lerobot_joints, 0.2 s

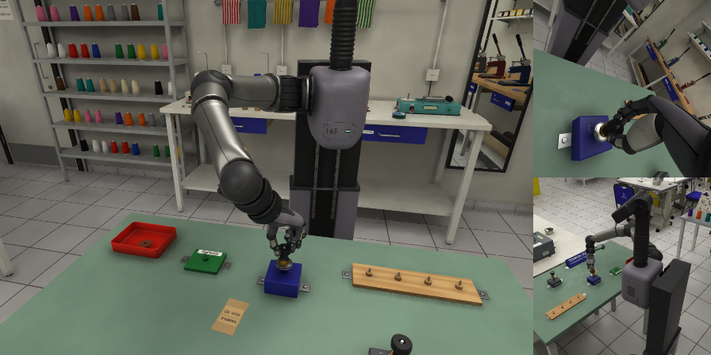R joints 106 40 51 75 148 76 71, 489 -153 97, 0 0 -100, -54 84 0, 18, tips 11 24 104, 21 55 105, 6 55 105, -8 35 47. Torso joints 817. Base. Camera 1029 -161 501, -91 -5 -42, -5 100 0
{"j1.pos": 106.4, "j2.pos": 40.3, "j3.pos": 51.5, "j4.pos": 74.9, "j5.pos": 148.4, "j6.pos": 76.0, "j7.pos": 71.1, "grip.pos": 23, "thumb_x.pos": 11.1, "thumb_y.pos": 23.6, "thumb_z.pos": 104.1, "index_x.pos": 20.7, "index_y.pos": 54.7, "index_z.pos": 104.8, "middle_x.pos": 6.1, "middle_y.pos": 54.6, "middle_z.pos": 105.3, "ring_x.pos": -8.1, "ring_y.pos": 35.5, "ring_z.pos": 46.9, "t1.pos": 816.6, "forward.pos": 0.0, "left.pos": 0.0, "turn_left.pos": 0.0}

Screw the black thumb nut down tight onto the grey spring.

{"j1.pos": 112.5, "j2.pos": 48.9, "j3.pos": 46.6, "j4.pos": 87.9, "j5.pos": 148.2, "j6.pos": 56.4, "j7.pos": 93.1, "grip.pos": 5, "thumb_x.pos": 17.9, "thumb_y.pos": 50.6, "thumb_z.pos": 93.2, "index_x.pos": 17.9, "index_y.pos": 43.3, "index_z.pos": 101.1, "middle_x.pos": 5.0, "middle_y.pos": 41.8, "middle_z.pos": 99.8, "ring_x.pos": -8.6, "ring_y.pos": 36.0, "ring_z.pos": 46.9, "t1.pos": 816.6, "forward.pos": 0.0, "left.pos": -0.1, "turn_left.pos": 0.0}
